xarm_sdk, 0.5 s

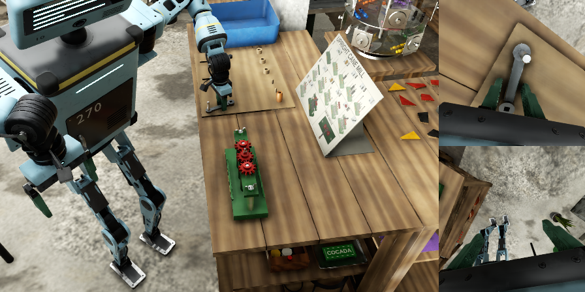R 408 -303 389, 0 0 -100, 0 -100 0, 110. L 201 478 20, 0 1 -100, -90 44 0, 36. Base. Camera 981 -477 1012, -46 54 -71, 79 61 -4
right.set_servo_cartesian([407.6, -302.9, 389.5, -180.0, 0.0, 0.0])
right.set_gripper_position(850)
left.set_servo_cartesian([201.0, 478.4, 20.5, 179.9, 0.6, -116.3])
left.set_gripper_position(278)
base.move(0.0, 0.0, 0.0)

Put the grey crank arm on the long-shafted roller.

left.set_servo_cartesian([204.1, 477.2, 33.5, 179.9, 0.6, -116.3])
left.set_gripper_position(0)
base.move(0.0, 0.1, 0.0)
